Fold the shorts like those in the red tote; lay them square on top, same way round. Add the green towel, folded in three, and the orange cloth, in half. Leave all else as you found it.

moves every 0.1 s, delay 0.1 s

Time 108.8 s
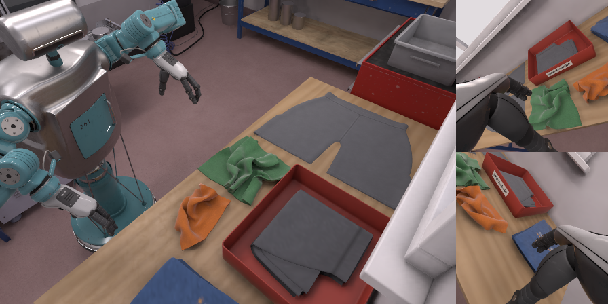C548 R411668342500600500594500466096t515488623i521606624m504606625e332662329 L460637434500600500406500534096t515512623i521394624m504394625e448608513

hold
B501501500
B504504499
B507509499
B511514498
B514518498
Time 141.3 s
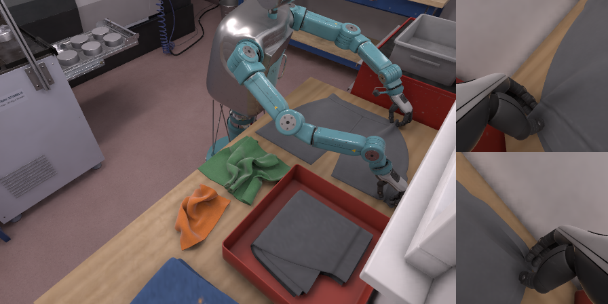C548 R640714388502600495583496444019t515533623i521566625m504568625e556670438 L690714488505600500431503572016t516465623i521436625m504433625e642654571

Rt502519493i500487496m500493498 Lt500504501i500500501m500501500
R499504500t502521491i499485495m500492497 L499503501t500501500i500501500
Rt502515493m500493498 Lt501491498i500506498m500503499
Rt501512495i500491497m500495499 Lt502482494i499513496m500506498
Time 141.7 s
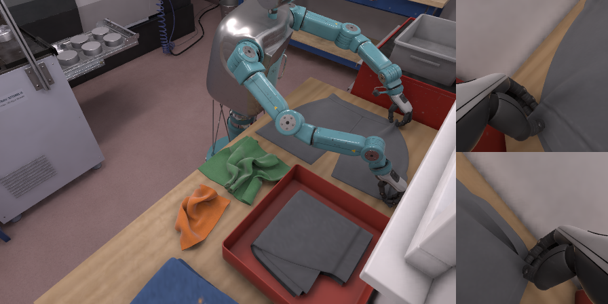C548 R640714388502600495583496444001t516544620i520559623m504561623e556671438 L690714488505600500431503572016t515466623i521436625m504434625e642654571

Rt501509497i500492498m500498500 Lt502480493i499513496m500506498
Rt502513495i500489497m500497500 Lt502481492i499513495m500506498
Li500514495m500506498
R499504500t502517493i499486495m500495499 Lt502481492m500507498
Rt502518492i499485494m500494498 L500503501t502481491i500515494
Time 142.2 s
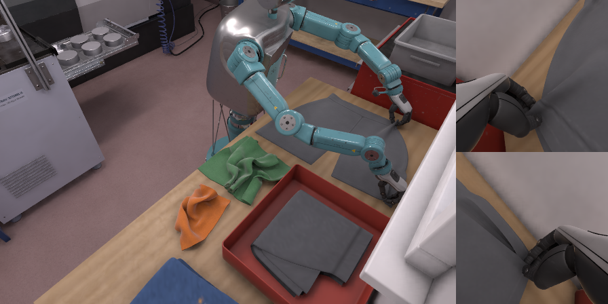C548 R640714388502600495583496444000t516544621i521559624m504558623e556671438 L690714488505600500431503572003t516458621i521441624m504439624e642654571

Rt502519491 Lt502480491i499516494m501507498
Ri500484494m500495498
R498504500 L499503500
L499503501t502479490i498517493m500508497
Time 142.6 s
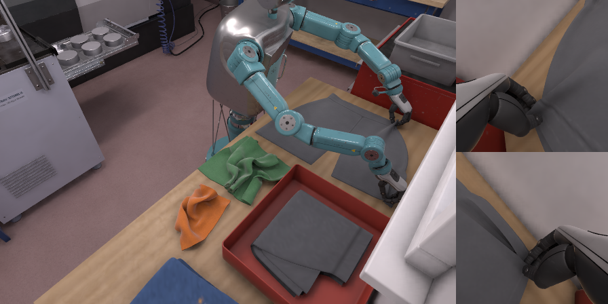C548 R640714388502600495583495444000t516544621i521559624m504556623e556671438 L689714488505600500431504572002t517458622i522440624m504440624e642654572

Rt502520491m501495499
Ri499484494
Rm500495498
Rt502520490i498483493m500494497
Rt502521490i498483493
hold
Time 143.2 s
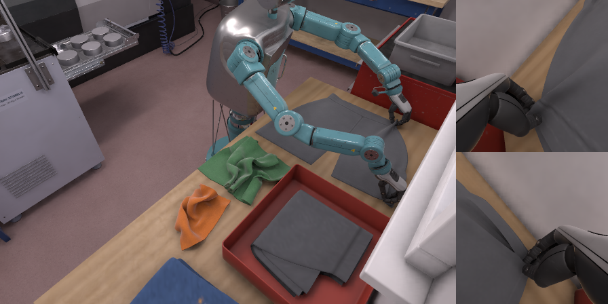C548 R640714388502600495583495444000t516545621i521558625m504556623e555671438 L689714488505600499431504572002t516457622i519440624m504441624e642654572

R499505499i499482493
Rm500494498
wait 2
R498503499m501494497 L501500501
R498500499 L500498501
R498496500 L500495501
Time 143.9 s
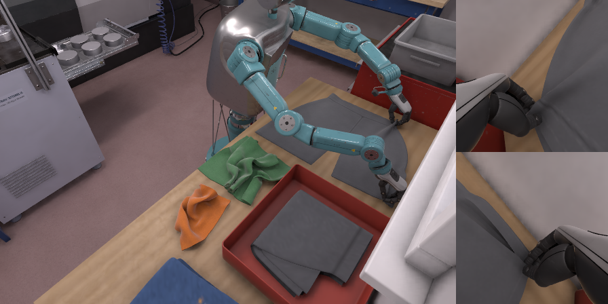C548 R640714388502600495583496445000t515545622i520558625m504555624e555671438 L689714488505600500431503572002t516457622i519440624m504441624e642654572

R498492501t503522489 L499492501
R497489501 L498491501500500499500
R497487502 L498490502
R496485503i500481492 L497490503
